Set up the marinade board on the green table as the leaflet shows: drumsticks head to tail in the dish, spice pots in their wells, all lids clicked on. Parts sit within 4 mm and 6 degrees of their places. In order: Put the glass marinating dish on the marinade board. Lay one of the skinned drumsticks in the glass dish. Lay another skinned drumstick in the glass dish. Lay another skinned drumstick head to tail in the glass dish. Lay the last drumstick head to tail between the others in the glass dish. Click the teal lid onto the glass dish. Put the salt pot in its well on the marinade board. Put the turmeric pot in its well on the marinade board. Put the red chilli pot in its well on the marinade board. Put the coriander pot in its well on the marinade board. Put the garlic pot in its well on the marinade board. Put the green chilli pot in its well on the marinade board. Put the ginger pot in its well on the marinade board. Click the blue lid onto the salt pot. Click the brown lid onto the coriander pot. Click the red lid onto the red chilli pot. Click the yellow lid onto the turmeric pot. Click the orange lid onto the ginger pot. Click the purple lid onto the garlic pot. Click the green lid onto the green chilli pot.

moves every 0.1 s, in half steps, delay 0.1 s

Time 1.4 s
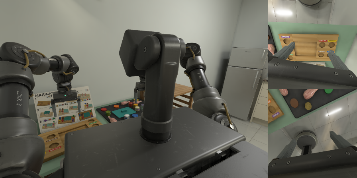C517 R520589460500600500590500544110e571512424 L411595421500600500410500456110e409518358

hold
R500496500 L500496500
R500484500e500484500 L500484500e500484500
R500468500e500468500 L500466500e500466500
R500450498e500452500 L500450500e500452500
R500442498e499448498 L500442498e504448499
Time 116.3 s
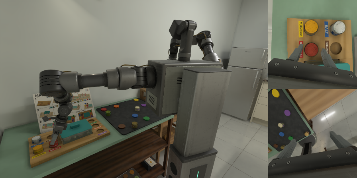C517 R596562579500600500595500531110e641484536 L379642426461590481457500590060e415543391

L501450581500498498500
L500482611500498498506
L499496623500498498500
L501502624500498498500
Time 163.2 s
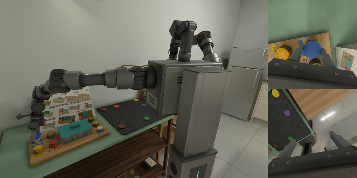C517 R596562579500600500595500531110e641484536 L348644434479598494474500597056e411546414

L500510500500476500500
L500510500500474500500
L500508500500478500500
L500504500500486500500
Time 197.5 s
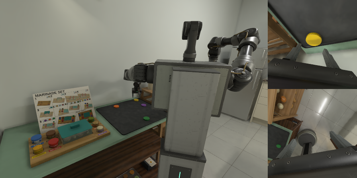C517 R672562545500600500597500478110e689484485 L512647630498590543400500495071e493563546

hold
L500514498
L500528498
L500538498
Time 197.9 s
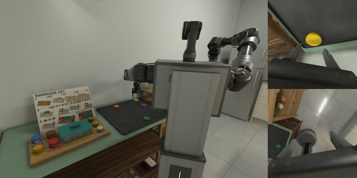C517 R673562545500600500597500478110e689484485 L512647630498590543400500495071e493563546

L500534500
L500530500
L500522500
L500514500
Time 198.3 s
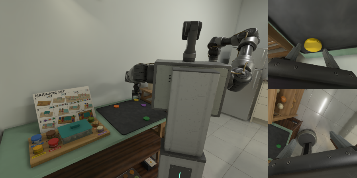C517 R672562546500600500597500478110e689484485 L512654630498590543400500495071e496568546

hold
hold
L500500500502500500473
hold
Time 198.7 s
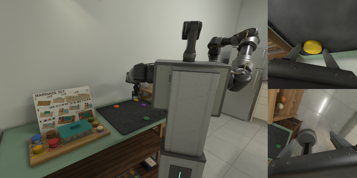C517 R672562545500600500597500478110e689484485 L512656630498590543400500495071e498569545

hold
hold
hold
hold
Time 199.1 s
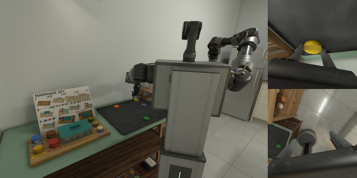C517 R672562545500600500597500478110e689484485 L512656630498590544400500495056e497569545

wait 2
L498476491500502500500e471476501
L492454480498506500500e439462496
L477440451498518500500e386462479
L464442419498530500500
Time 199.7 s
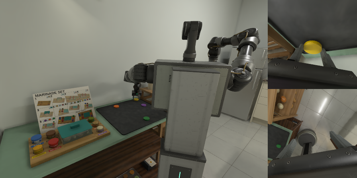C517 R672562546500600500597500478110e689484485 L513654629498590544400500495056e492565545

L452456398500538500500
L451470388500542498500
L449486385499544498500
L452490384498544500500
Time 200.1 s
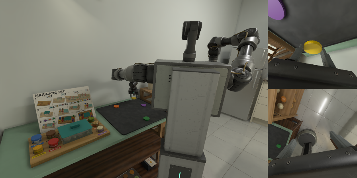C517 R672561545500600500597500478110e689484485 L505643612507590544402499518056e464560535

L452494384498544500500e397474416
L450494381498546500500
L450494383499546498500
L448494383498544500500
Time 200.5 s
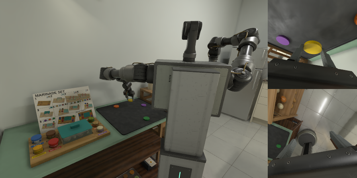C517 R672562546500600500597500478110e689484485 L496642590519590539411500545056e444556519

L448496381500544500500
L448494381500544500500
L450494383500544500500
L450494383498544500500
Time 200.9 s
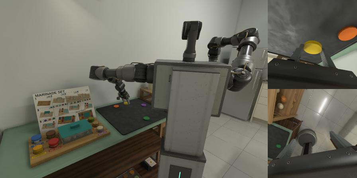C517 R672562545500600500597500478110e689484485 L486641567530590532427500569056e430551501

L448494383498544500500
L448494383498544500500
L448494383500544500500
L448494381500544500500
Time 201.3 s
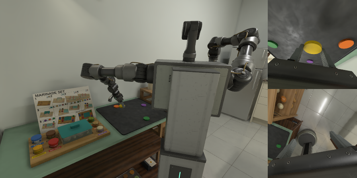C517 R672562545500600500597500478110e689484485 L476639545537590522450500586056e423545484

L446494382500544500500e482464420
L447494387498542500500e487470425
L445494386498542500500e492472428
L443494384498544500500
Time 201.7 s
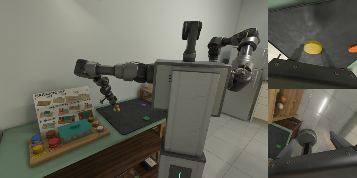C517 R672562545500600500597500478110e689484485 L467638525541590512473499596056e419538468

L441494383500544500500
L441494385500544500500
L441494387500542500500
L438492389498544500500e505462462
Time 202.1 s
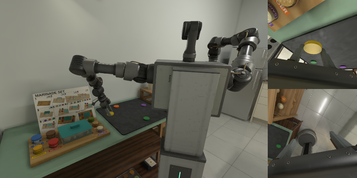C517 R672562545500600500597500478110e689484485 L455637501543590498505500600056e419531456

L436494390498544500500e505464468
L433494392500544500500e507468471
L431494391500542500500
L429494393500542502500
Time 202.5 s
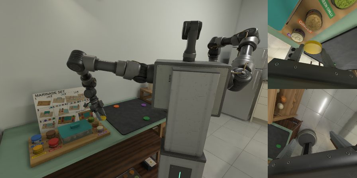C517 R672562545500600500597500478110e689484485 L443636479541590486533500594056e420524450

L428492395500544502500
L426494396500544502500
L421494401498544500500e504482499
L418494404498544500500
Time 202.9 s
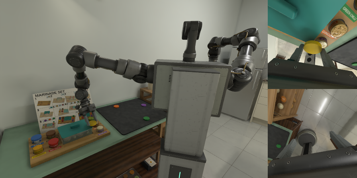C517 R672562545500600500597500478110e689484485 L430634459535590475558500581056e422517447

L412494405500544500500
L409494408500542502500
L403492413500542502500
L397492422500542502500
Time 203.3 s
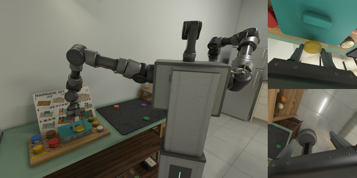C517 R672562545500600500597500478110e689484485 L413634440527590466579500562056e422515448

L389494430500542500500
L383496437500542500500
L382498441500540500500
L388498444500538502500e489546510
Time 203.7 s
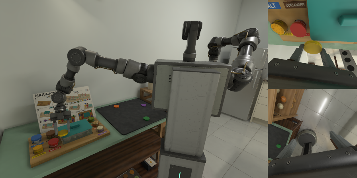C517 R672562545500600500597500478110e689484485 L393632426517590460592499538056e421518453

L419500460500528502500
L450504476501518502500
L473506485501510502500
L476506488500508500500
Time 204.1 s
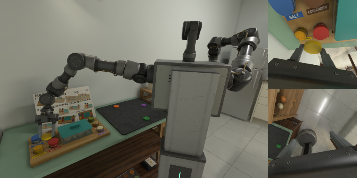C517 R672561545500600500597500478110e689484485 L376632418509590457598500519056e420525454

L476504488500508500500e497520495
L474506490500510500500e497522487
L469506491501510502500e497524477
L461502493501512506500e498534458
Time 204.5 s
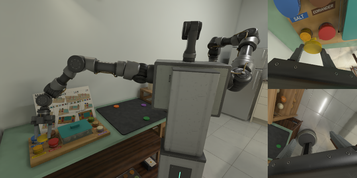C517 R672562546500600500597500478110e689484485 L371633416506590457599500513056e419529453

L470504489499508504500e499556442
L482508488500506502500e500568447
Re500500500 L495518488499502498500e502580466
L489522495498504500500e505584489
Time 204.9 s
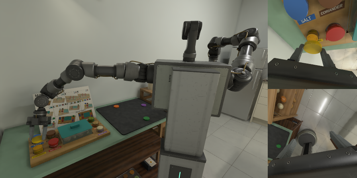C517 R672562545500600500597500478110e689484485 L365634414501590457600502508056e419538444

L482524500500504502500e505596512
L497520497499504498500e507592532
L512518495499500496500e507566530
hold
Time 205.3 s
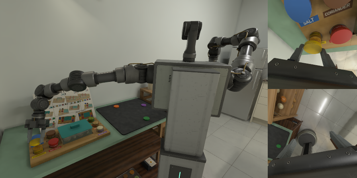C517 R672562545500600500597500478110e689484485 L363638413500590457600502505056e420555445

L506502499
hold
hold
L498500500
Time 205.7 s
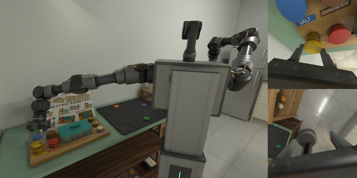C517 R672562545500600500597500478110e689484485 L365640412502590456600501506056e421559446

hold
hold
hold
hold
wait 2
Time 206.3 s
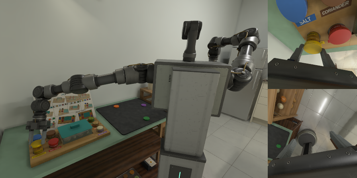C517 R672562545500600500597500478110e689484485 L365640412502590456600501506056e421559446

L502498500500498500500
hold
hold
hold
L502498500500508498500
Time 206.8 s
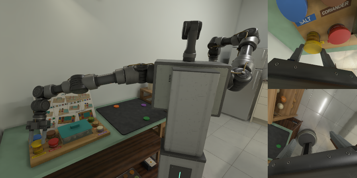C517 R672562545500600500597500478110e689484485 L365640412502590456600501507056e421559446

L502494500500516498500
L500492498500522500500e505448425
L499494496501524502500e503452435
L500498498500522500500
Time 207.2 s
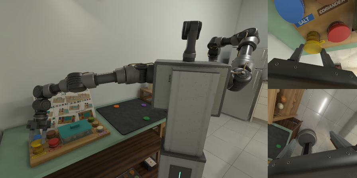C517 R672562545500600500597500478110e689484485 L365639412498590456600500496056e421554438

L496500501502520500500
L497504503
L500508502500506500500
hold
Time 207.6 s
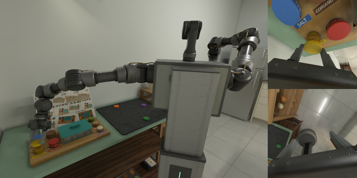C517 R672562546500600500597500478110e689484485 L365639412493590457599501485056e422549431

hold
hold
L500482498
L500470498500498500500e498466500
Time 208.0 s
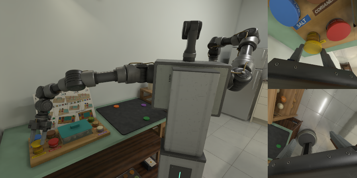C517 R672562545500600500597500478110e689484485 L365640412493590457599500485056e422549432

L502470499500488500500e495474513
L504482501500476500500e489494537
L502490500500468500500e490514551
L500494500500468500500
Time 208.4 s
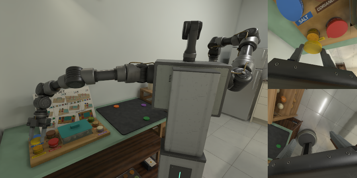C517 R673562545500600500597500478110e689484485 L365635412497590457600501495056e421545434

L500496502500480500500
hold
hold
hold
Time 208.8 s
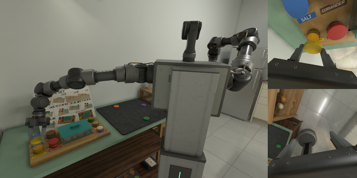C517 R672562546500600500597500478110e689484485 L365634412503590457600500507056e420548441

hold
L498516500
L490526500e503548530
L496528501e505568540
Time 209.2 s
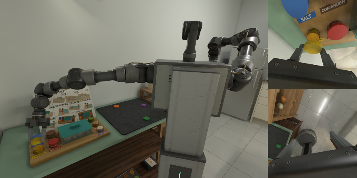C517 R672562545500600500597500478110e689484485 L365636412503590457600500507056e420549441

L502516500e505554530
Le501522513
hold
hold
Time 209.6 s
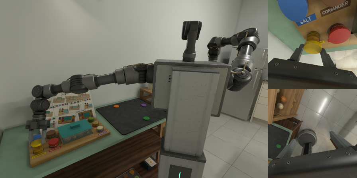C517 R672562546500600500597500478110e689484485 L365639412503590457600500506056e421558447

hold
hold
hold
L502500500500498500500
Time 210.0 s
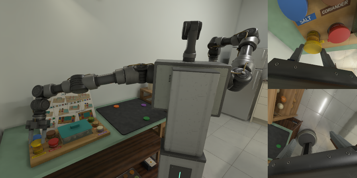C517 R672562545500600500597500478110e689484485 L365639412502590456600500506056e421558447

hold
hold
hold
L502498500500506498500
L502494500500514500500
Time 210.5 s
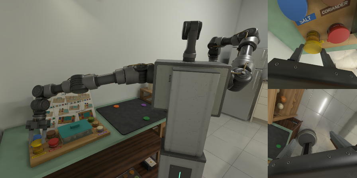C517 R672562545500600500597500478110e689484485 L365639412503590457600500507056e421559447

L500492498500520500500
L497490495501522502500e506454430
L497496497502522500500e504466458
L498500500500520500500
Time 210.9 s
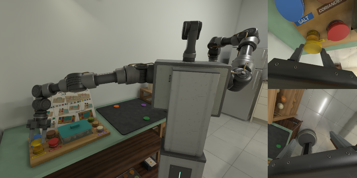C517 R672561545500600500597500478110e689484485 L365637412498590457600500496056e421552436

L497504503500516500500
L500506502
L500506500
hold
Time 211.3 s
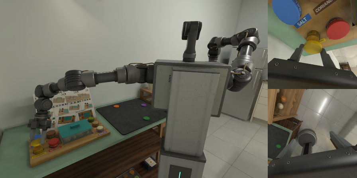C517 R672562546500600500597500478110e689484485 L365638412494590457599500485056e422549431

hold
L502498500
L500484500
L500470498500498500500e498468500
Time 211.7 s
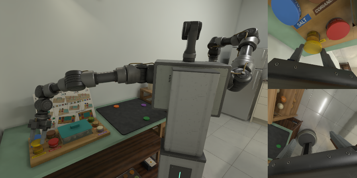C517 R672562546500600500597500478110e689484485 L365638412494590457599500486056e422549431

L502470499500488500500e491468519
L504482499500476500500e489488538
L502492500500468500500e489512555
L500496502500468500500e490522559
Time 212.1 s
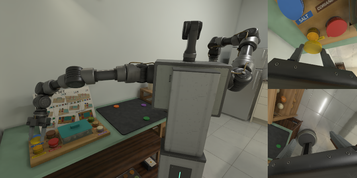C517 R673562545500600500597500478110e689484485 L365634412498590457600500495056e421545434

L498496501500480500500
hold
hold
hold
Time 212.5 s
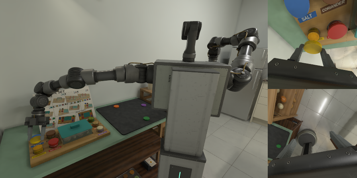C517 R672562546500600500597500478110e689484485 L365633412503590457600500507056e420548442

hold
L500516500
L496530501e504550526
L500534500e505566530
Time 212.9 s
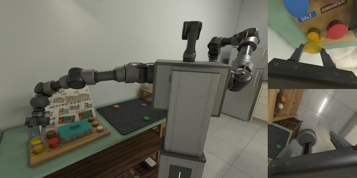C517 R672562545500600500597500478110e689484485 L365635412503590457600500507056e420548442

L504522501
L506510499
hold
hold
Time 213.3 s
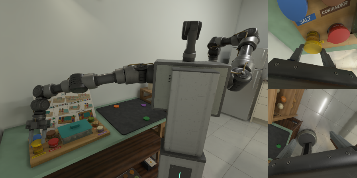C517 R672562546500600500597500478110e689484485 L365639412503590457600500507056e420557445

hold
hold
L500500500500498500500
hold
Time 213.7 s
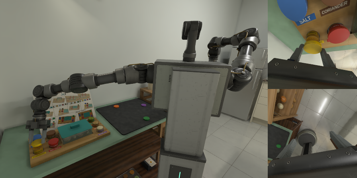C517 R672562545500600500597500478110e689484485 L365639412503590457600500507056e420557445

L502498500500498500500
hold
hold
hold
L502498499500508500500
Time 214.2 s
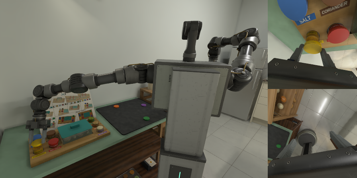C517 R672562545500600500597500478110e689484485 L366638412503590457600500508056e420557446

L500494500500516500500
L499490498500522500500
L499494498502524500500e504460448
L499498498502522500500
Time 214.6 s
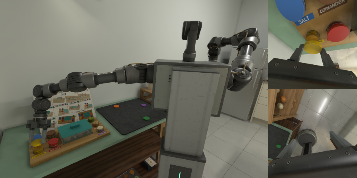C517 R672562545500600500597500478110e689484485 L365638412500590456600500500056e421553438

L496502501500520500500
L497504503500512500500
L500508502
hold
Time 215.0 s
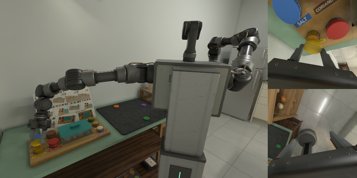C517 R672562545500600500597500478110e689484485 L365638412494590457599500487056e422548432

hold
hold
L502484500
L502470500500498500500e500466498
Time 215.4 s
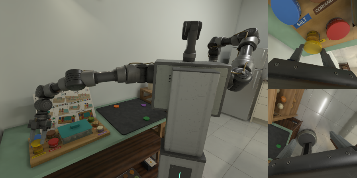C517 R672562545500600500597500478110e689484485 L365638412494590457599500487056e422548432

L502468499500488500500e494468515
L502480499500476500500e491488539
L502490500500468500500
L500496500500470500500
